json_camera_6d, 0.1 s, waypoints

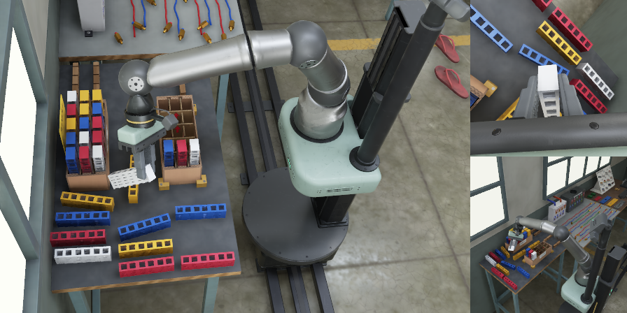R -204 32 1280, 1 88 47, -51 41 -76, 22. Base. Camera 2093, 9 -57 -81
{"arm": {"position": [-0.204, 0.032, 1.280], "rotation": [0.862, 0.230, -0.452, -0.507, 0.405, -0.761], "gripper": 0.022}, "base": [0.000, 0.000, 0.000]}

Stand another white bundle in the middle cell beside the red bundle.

{"arm": {"position": [-0.175, -0.038, 1.282], "rotation": [0.673, 0.129, -0.728, -0.732, 0.255, -0.632], "gripper": 0.017}, "base": [0.000, -0.001, 0.000]}
